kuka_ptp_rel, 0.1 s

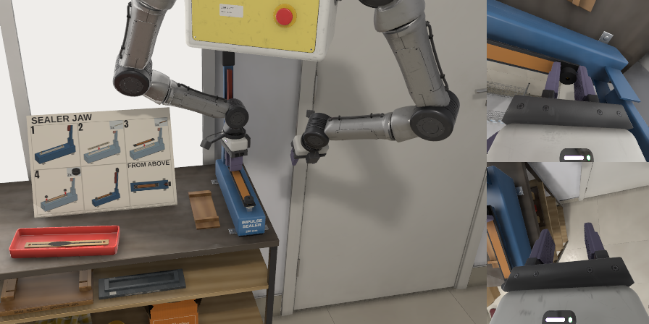R joints 13 32 -78 99 -12 -50 -118, 312 -77 154, 51 27 -82, 46 -89 0, 52. L joints 17 29 -73 88 27 -68 9, 295 137 104, 0 0 -100, 81 59 0, 26. Torso joints 693. Base. Camera -1198 -265 979, 85 21 -49, 26 -97 3

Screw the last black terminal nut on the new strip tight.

L: PTP_REL {A1 1.18, A2 0.21, A3 -1.82, A4 -0.03, A5 0.71, A6 0.41, A7 -5.07}
L: GRIP(15.8)
